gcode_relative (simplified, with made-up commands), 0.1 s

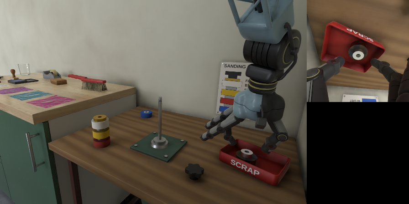R 883 -254 70, 24 11 -97, -34 94 2, 66, tips 0 -46 176, 30 123 158, 0 43 178, -30 122 159. Base. Camera 343 -402 335, 67 68 -28, 71 -70 0

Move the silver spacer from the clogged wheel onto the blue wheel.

G91 G1 X0.3 Y-0.1 Z0.3 A-0.3 B0.3 C0.1 S65.5
